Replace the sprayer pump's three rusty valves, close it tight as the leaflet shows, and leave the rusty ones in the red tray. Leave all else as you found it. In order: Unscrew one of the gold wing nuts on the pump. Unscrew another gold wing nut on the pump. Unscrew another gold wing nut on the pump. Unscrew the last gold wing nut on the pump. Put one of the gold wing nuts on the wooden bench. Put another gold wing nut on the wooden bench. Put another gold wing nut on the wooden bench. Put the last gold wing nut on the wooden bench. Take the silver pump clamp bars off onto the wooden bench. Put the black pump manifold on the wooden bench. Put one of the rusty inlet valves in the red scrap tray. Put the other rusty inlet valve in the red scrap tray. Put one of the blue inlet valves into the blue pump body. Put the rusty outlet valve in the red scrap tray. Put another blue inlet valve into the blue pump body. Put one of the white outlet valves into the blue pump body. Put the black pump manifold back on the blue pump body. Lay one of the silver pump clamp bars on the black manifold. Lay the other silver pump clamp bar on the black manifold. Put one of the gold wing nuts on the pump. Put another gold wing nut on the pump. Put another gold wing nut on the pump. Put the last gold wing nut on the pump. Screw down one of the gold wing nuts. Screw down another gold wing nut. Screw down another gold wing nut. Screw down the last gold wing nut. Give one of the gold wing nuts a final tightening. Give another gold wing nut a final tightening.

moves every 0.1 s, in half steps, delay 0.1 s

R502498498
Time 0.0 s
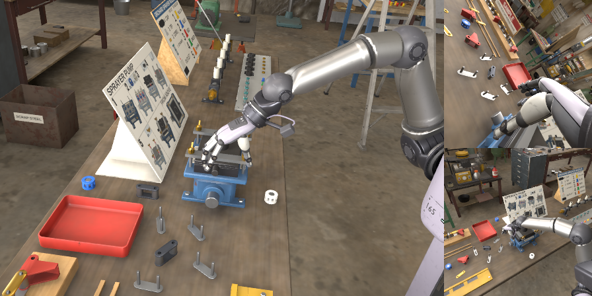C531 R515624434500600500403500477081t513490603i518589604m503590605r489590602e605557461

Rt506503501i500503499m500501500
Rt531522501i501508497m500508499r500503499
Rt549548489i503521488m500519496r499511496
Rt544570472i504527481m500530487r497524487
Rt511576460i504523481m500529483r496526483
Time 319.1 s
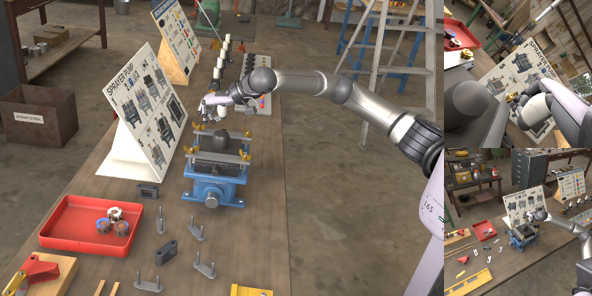C531 R500629490475597504405474516000t518537567i515540604m505536563r492534556e598608521

R465498470
R461498488i499502501
R460500508i499504501
R469500525i499505502e486508489
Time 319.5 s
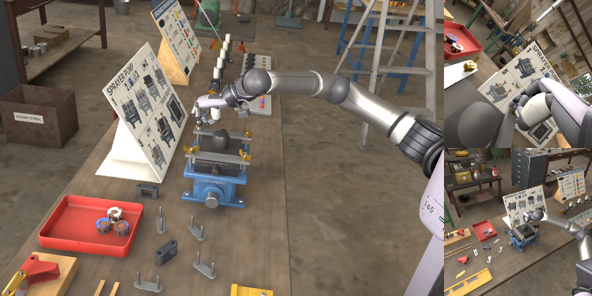C531 R495629485475597504405475515000t518537567i515537603m505536563r492534556e594606517

R480500537
R494500542i498507503
R508498542
R518498535i499505501
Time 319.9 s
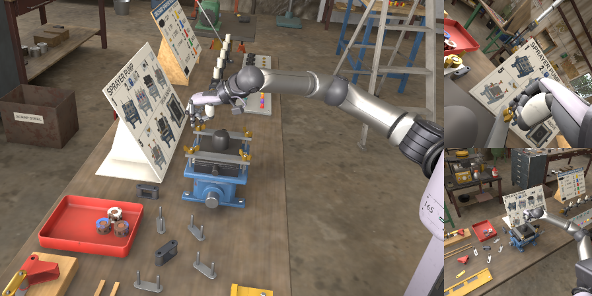C531 R492629490475597504404475515000t518537567i514540605m505536563r492534556e592607516

R523498527
R527498517
R528498511i499503501
R530496505
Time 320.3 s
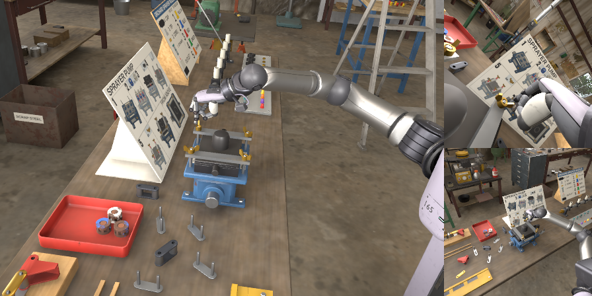C531 R495630495475597504405474515000t518537567i514542605m505536563r492534556e595608519

R530496499i500501500
R529496489i500499500
R527498481
R521498475i500496499
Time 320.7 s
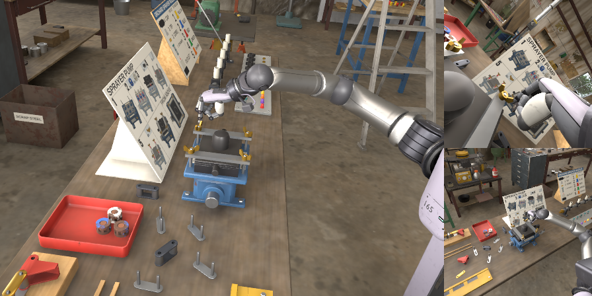C531 R499629495475597504405474515000t518537567i513548607m505536563r492534556e599609522

R515498471
R509498476i501494499
Ri501494498
Ri501493498
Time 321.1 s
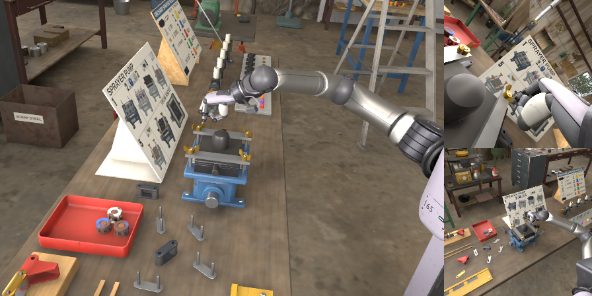C531 R501629493475597505405474516000t518537567i513547606m505536563r492534556e599609522

Ri501492498
R503498486i501491497
hold
hold
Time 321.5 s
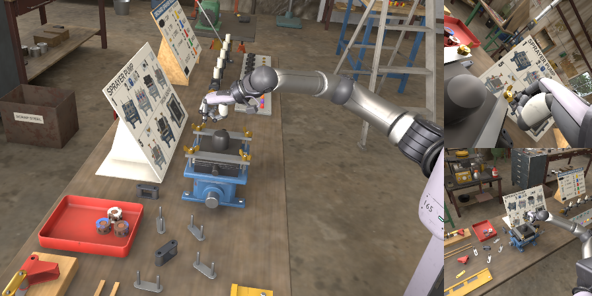C531 R501630492475597505405474516000t518537567i514544606m505536563r492534556e599609522

R499496480
R497496472i502490496
R497496470i502489496
R499496474i501491497
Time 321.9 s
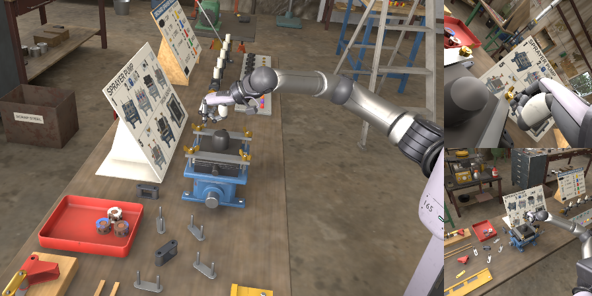C531 R500630491475597505405475516000t518537567i514542605m505536563r492534556e599609522

hold
Ri501492497
hold
hold
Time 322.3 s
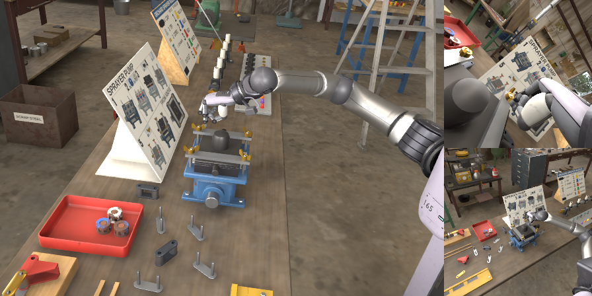C531 R500630491475597505405475517000t518537567i514541605m505536563r492534556e598608521

hold
hold
hold
R496496490
